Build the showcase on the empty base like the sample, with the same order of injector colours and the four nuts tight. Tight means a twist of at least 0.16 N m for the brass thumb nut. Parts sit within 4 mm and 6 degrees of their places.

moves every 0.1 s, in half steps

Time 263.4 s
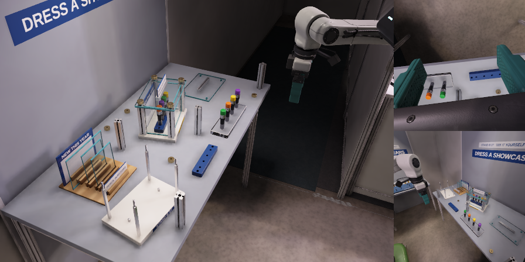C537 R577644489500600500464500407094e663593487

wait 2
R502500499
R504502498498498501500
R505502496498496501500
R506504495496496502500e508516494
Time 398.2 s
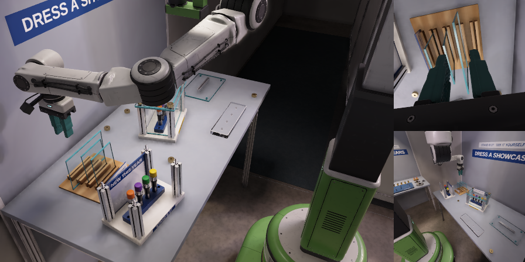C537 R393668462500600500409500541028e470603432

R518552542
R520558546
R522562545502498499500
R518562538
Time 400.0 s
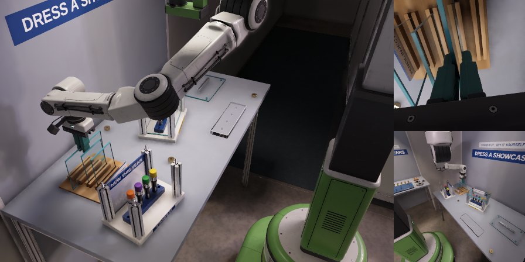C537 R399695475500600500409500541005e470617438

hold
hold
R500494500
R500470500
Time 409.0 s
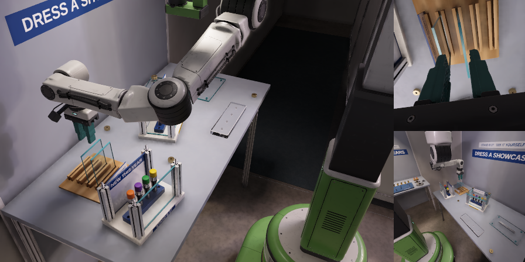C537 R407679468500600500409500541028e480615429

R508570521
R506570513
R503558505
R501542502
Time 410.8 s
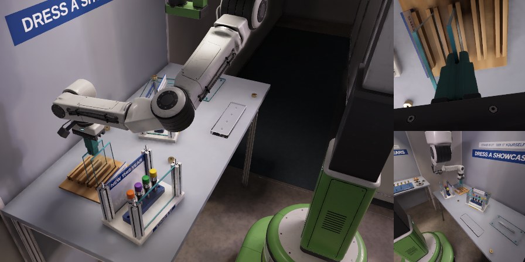C537 R408695471500600500409500541003e481623434

R500438500e496466482
R502410499500498500500
R504394498
R508386498500494500500
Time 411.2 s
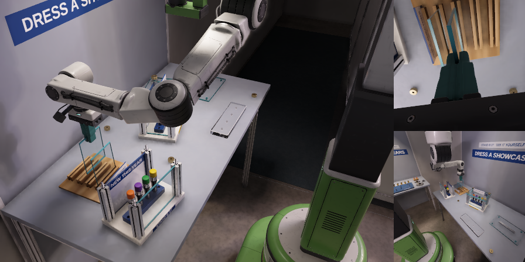C537 R408677471500600500408500540003e480615430

R516388497502490499500
R534394493502478499500e515454471
R553406486500464500500e532458465
R575430482500450500500e551460458
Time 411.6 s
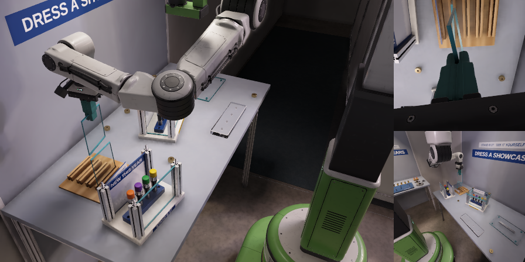C537 R415655469499600500403499525003e483606423

R592454478500438500500e570456451
R601470476501432497500e583460451
R604480477501430497500e586480463
R604486477501428497500e594472464
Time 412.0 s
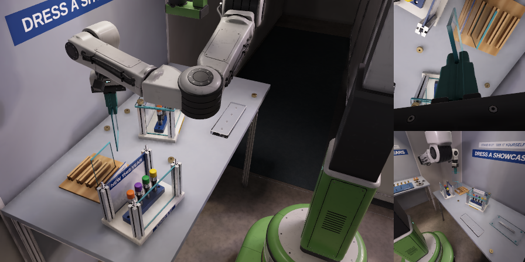C537 R435647464499600500403499477003e500599414

R604486477500428500500e599476470
R604486477500430500500e603492479
R601490478502432499500e606486485
R592508478502436499500e604480490
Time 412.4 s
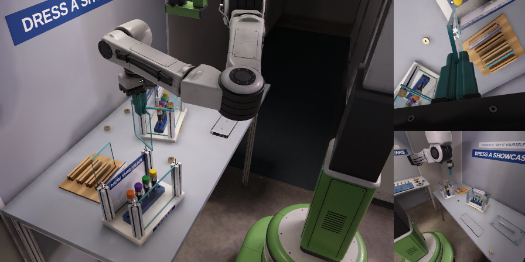C537 R457644459499600499426499433003e522595408

R580528482502444499500e596502501
R548546490500466500500e561524506
R519552498e526530508
R502534499
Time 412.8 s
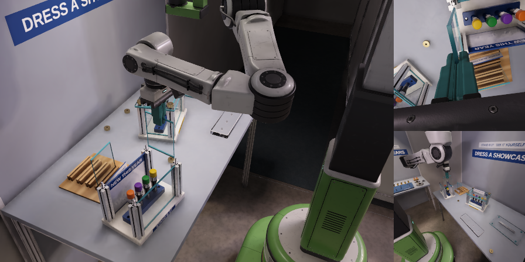C537 R468653456499600499447499415003e536598409

hold
R500500500
hold
R500500500
R500504500501500497500
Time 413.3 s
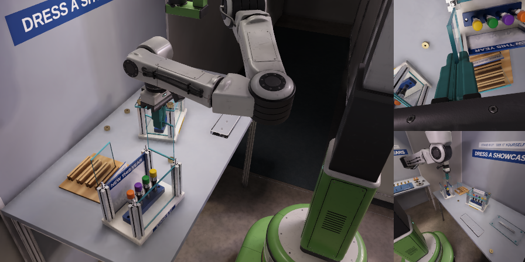C537 R468654456500600499446499416003e536598409

R500508500
R500510500
R501508502
R501508502
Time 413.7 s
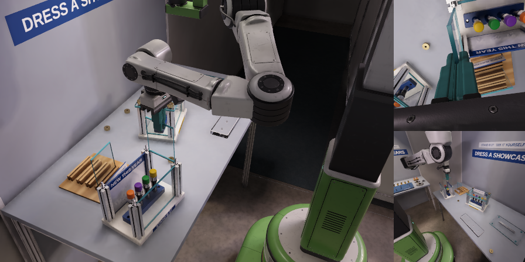C537 R468657456501600500446500416003e535599409

R500508500
R500508500
R500508500
hold
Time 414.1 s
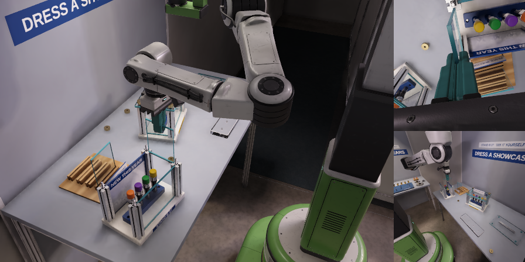C537 R468658457500600500446500416003e536601410

R502502499
hold
hold
R500520500
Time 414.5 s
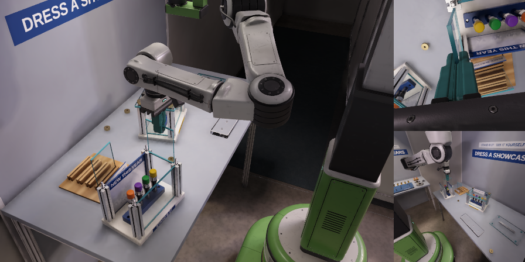C537 R468659456500600500446500416003e536601410

R500542500
R500560500
R502570499
R502574499
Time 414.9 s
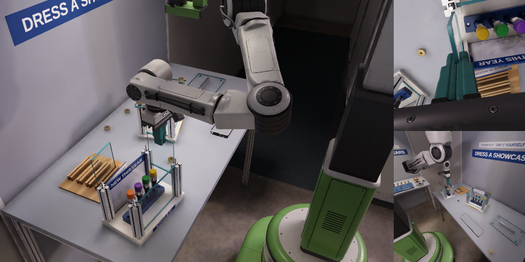C537 R468673456500600500446500416003e537607412

R502574499
R502572499
R502566499
R502552499
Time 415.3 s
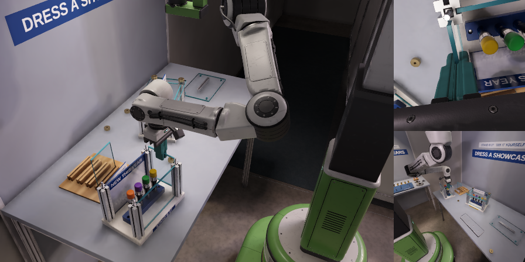C537 R468687457500600500446500416003e538615415

R502538499
R502522499
R502510499
hold
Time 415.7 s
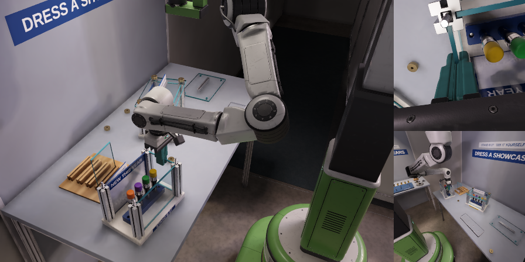C537 R468692457500600500446500416003e538618416

hold
R500500500
hold
hold
hold
R500500500500500500525
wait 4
R500498500
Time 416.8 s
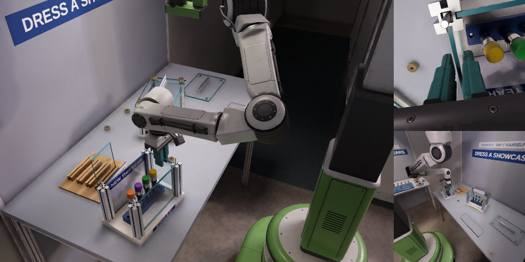C537 R468692457500600500446500416019e538618416

hold
hold
R500496500
R500478500
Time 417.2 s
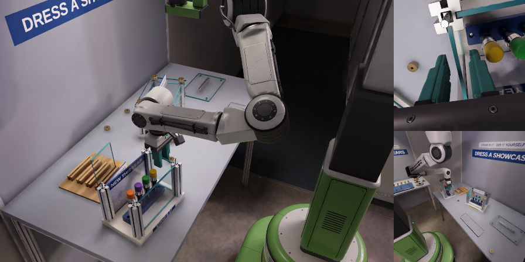C537 R468692457500600500446500416028e538618416

R499454498
R485434501500510500500
R466430503502526499500
R444446504500542500500
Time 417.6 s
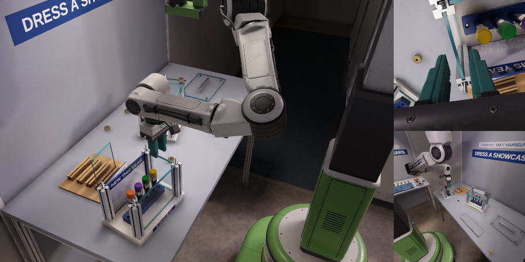C537 R465680457500600500439500421028e534611413

R429470505500554500500
R420486505500562500500
R418488504500562500500
R419488506500562500500
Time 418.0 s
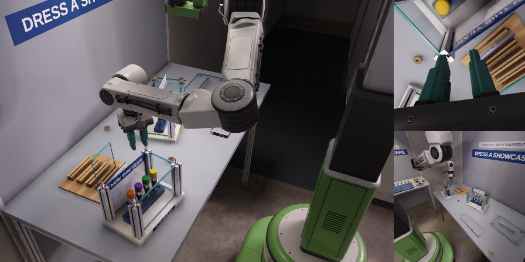C537 R448675458501600500412501453028e515605412

R419488506500562500500
R419488506501562502500
R419488506501562502500
R420488505499562503500
